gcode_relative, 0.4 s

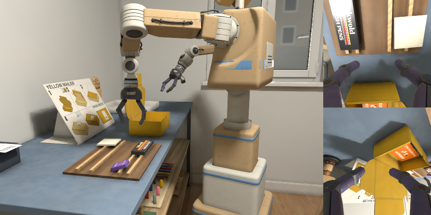R 469 -140 190, 31 59 -74, -89 46 0, 44, tips 0 -30 146, 0 30 147. L 374 333 109, 1 0 -100, 95 31 1, 64, tips 0 41 146, 0 -40 147. Base. Camera -266 1194 362, 49 -85 -18, -87 -50 -1

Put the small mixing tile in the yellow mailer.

T1 G91 G1 X0.0 Y0.0 Z0.0 A0.0 B0.0 C0.0 S44.0
T2 G91 G1 X6.4 Y5.2 Z-1.1 A0.0 B0.0 C6.0 S89.1
T2 M100 (thumb) 0.0 15.8 -0.4
T2 M100 (index) 0.0 -15.6 0.0
